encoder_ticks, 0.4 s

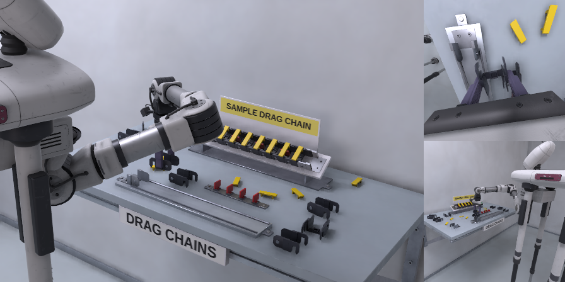R joints 35 110 -91 107 -72 84 -38, 692 158 932, 2 0 -100, 95 32 1, 53. Torso joints 582. Base. Camera -379 -1183 1674, 64 68 -37, 74 -67 4
2452,3295,1017,3266,1225,3001,1611,53,582,0,0,2048

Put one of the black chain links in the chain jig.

2479,3281,1064,3385,1223,3009,1792,42,582,0,0,2048
